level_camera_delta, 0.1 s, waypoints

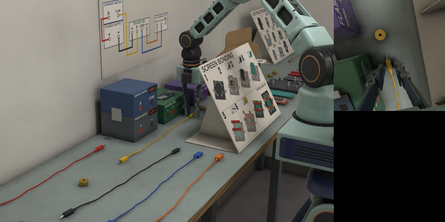R 97 636 1770, 3 100 6, 87 0 -50, 27. Base. Camera 659, 0 34 94, 100 0 0

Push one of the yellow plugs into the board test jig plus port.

R500500500500500500490 B500499500
